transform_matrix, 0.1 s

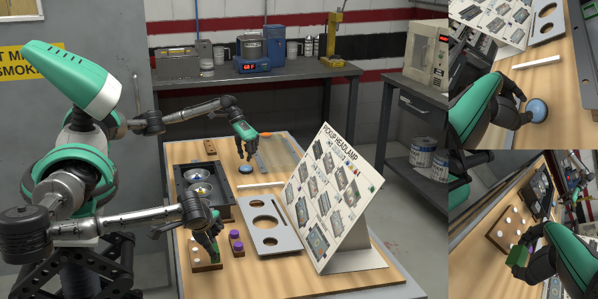R 391 -347 94, 36 1 -93, -3 100 0, 38, tips 15 20 124, 24 73 125, 7 73 125, -10 41 57, -22 41 52. L 596 227 76, 1 0 -100, -51 86 -1, 10, tips 15 -29 125, 15 -64 125, 7 -44 74, -10 -40 66, -21 -39 59. Base. Camera 293 -1270 773, 14 91 -40, 99 -16 -3
right matrix: -0.934 -0.032 0.357 0.391 -0.032 0.999 0.008 -0.347 -0.357 -0.004 -0.934 0.094; gripper: 0.038; thumb: 0.015 0.020 0.124; index: 0.024 0.073 0.125; middle: 0.007 0.073 0.125; ring: -0.010 0.041 0.057; little: -0.022 0.041 0.052
left matrix: -0.861 -0.509 0.006 0.596 -0.509 0.861 -0.003 0.227 -0.004 -0.006 -1.000 0.076; gripper: 0.010; thumb: 0.015 -0.029 0.125; index: 0.015 -0.064 0.125; middle: 0.007 -0.044 0.074; ring: -0.010 -0.040 0.066; little: -0.021 -0.039 0.059
base: 0.000 0.000 0.000

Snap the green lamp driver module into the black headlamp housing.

right matrix: -0.934 -0.028 0.357 0.401 -0.026 1.000 0.012 -0.294 -0.357 0.002 -0.934 0.115; gripper: 0.023; thumb: 0.017 0.047 0.117; index: 0.023 0.058 0.122; middle: 0.006 0.060 0.121; ring: -0.010 0.043 0.056; little: -0.021 0.041 0.051
left matrix: -0.861 -0.509 0.006 0.597 -0.509 0.861 -0.004 0.227 -0.003 -0.006 -1.000 0.075; thumb: 0.015 -0.030 0.125
